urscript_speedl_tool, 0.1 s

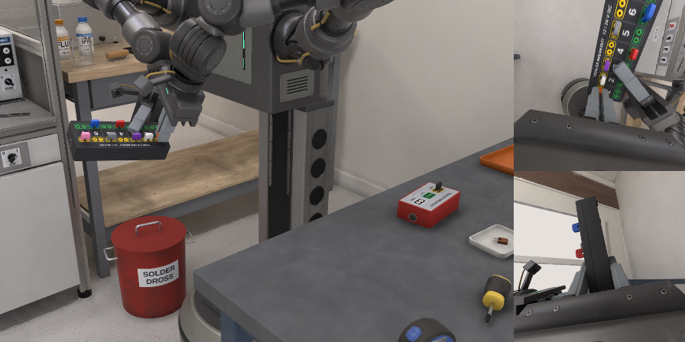R -242 367 1036, -18 28 -94, -39 86 33, 35. L -180 358 1026, -39 86 33, -37 -48 80, 4. Camera 505, 0 39 92, 100 0 0

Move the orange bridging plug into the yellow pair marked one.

speedl(in_tool([0.000, 0.000, 0.000, 0.00, 0.00, 0.00]), a=5) # right
rq_move(254) # right
speedl(in_tool([-0.001, 0.005, 0.006, 0.00, 0.00, 0.00]), a=5) # left
rq_move(254) # left
